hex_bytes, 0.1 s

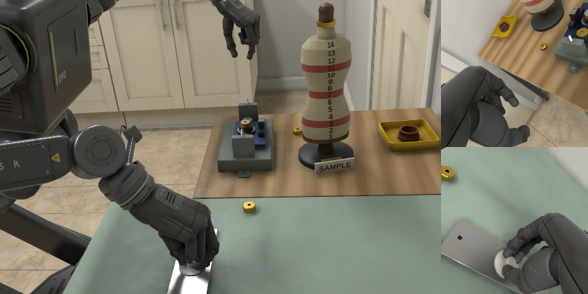R -96 493 558, -1 100 0, 99 1 -13, 8, tips 15 35 124, 24 57 126, 6 58 125, -10 40 63, -21 39 57. L 16 379 1168, 0 100 1, -80 -1 60, 17, tips 15 -24 125, 15 -69 125, 6 -43 74, -10 -40 66, -21 -39 60. Base. Camera 518, -5 48 88, 99 10 0

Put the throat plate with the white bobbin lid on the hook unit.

800800800800800800FFF7F67E280780080080080180D8088017FF7EE800800800800800800800800800D40800800800800800800800800800800800800800800800800800800
